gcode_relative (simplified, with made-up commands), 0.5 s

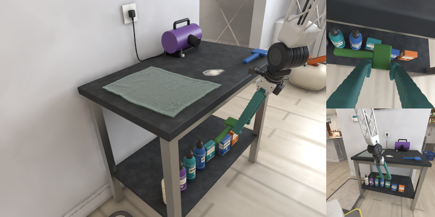R 683 235 565, 38 13 -91, 67 -73 17, 54. Camera -186 582 1202, 86 1 -51, -3 -100 -7

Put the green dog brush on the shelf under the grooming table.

G91 G1 X1.6 Y13.5 Z-12.9 A0.6 B0.1 C0.0 S42.0
